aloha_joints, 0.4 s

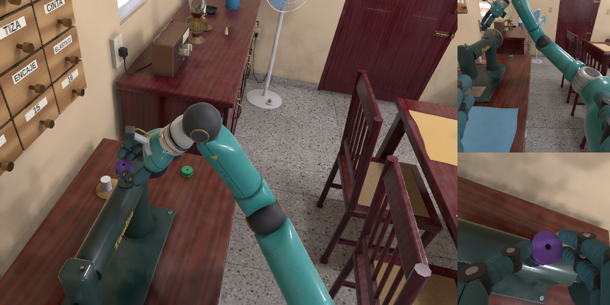R joints 138 86 -34 72 -111 106 -102, 641 -465 280, 69 -6 -72, 24 -92 31, 28, tips 0 -10 145, 12 34 147, -12 37 151. L joints 95 65 18 124 -54 72 -87, 371 107 273, 0 -99 -15, -100 0 -2, 126, tips 0 75 145, 12 -74 147, -12 -74 147. Torso joints 155. Camera 396 41 803, 4 -77 -64, -98 -15 11
[1.662, 1.129, 0.319, 2.172, -0.935, 1.260, -1.517, 1.00, 0.000, 0.075, 0.145, 0.012, -0.074, 0.147, -0.012, -0.074, 0.147, 2.408, 1.507, -0.590, 1.259, -1.935, 1.846, -1.786, 0.22, 0.000, -0.010, 0.145, 0.012, 0.034, 0.147, -0.012, 0.037, 0.151, 0.155]

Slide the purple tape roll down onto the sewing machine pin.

[1.662, 1.129, 0.319, 2.172, -0.935, 1.260, -1.517, 1.00, 0.000, 0.075, 0.145, 0.012, -0.074, 0.147, -0.012, -0.074, 0.147, 2.367, 1.529, -0.580, 1.293, -1.912, 1.827, -1.767, 0.10, 0.000, -0.001, 0.141, 0.012, 0.034, 0.147, -0.012, 0.023, 0.149, 0.155]
